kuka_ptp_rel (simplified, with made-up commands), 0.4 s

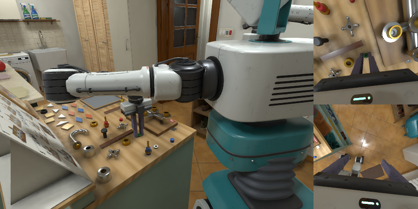R joints 128 50 -102 111 -61 97 -120, 384 -216 260, 0 0 -100, 0 -100 0, 128. L joints 92 84 -107 128 81 -78 67, 322 354 15, 0 0 -100, 38 -93 0, 19. Torso joints 367. Base. Camera -369 389 481, 89 -16 -42, -18 -98 -2

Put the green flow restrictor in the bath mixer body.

R: PTP_REL {A1 0.03, A2 0.08, A3 0.01, A4 0.09, A5 0.00, A6 0.00, A7 0.02}
L: PTP_REL {A1 1.31, A2 0.59, A3 1.63, A4 0.69, A5 1.82, A6 -2.31, A7 -0.25}
L: GRIP(10.9)
